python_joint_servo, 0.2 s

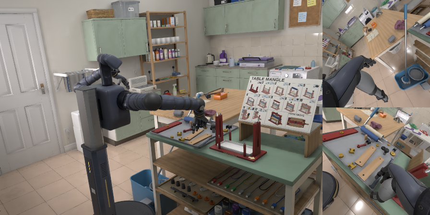R joints 62 116 -77 109 126 -53 -29, 322 -498 124, -17 22 -96, 96 26 -11, 24, tips 15 19 124, 15 73 125, 6 43 74, -10 40 66, -21 39 60. L joints 93 85 -57 128 87 -91 42, 409 346 301, 0 1 -100, -100 0 0, 96, tips 15 12 123, 21 -106 124, 4 -106 125, -13 -107 122, -28 -104 102. Torso joints 693. Base. Camera -860 -1477 701, 66 71 -26, 71 -69 -8
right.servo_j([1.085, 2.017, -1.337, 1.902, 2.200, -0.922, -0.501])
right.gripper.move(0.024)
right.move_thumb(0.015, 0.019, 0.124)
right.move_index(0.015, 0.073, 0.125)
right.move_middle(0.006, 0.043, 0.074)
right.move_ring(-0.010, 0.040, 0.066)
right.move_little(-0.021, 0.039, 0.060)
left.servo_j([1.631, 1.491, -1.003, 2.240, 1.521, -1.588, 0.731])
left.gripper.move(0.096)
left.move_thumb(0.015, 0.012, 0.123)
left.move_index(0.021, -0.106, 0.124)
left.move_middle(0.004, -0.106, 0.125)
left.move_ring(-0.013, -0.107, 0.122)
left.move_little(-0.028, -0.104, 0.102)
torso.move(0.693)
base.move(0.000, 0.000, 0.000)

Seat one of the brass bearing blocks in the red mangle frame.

right.servo_j([1.069, 1.923, -1.334, 1.942, 2.221, -0.914, -0.450])
right.gripper.move(0.026)
right.move_thumb(0.015, 0.018, 0.124)
right.move_index(0.015, 0.075, 0.126)
right.move_middle(0.006, 0.044, 0.074)
right.move_little(-0.021, 0.039, 0.059)
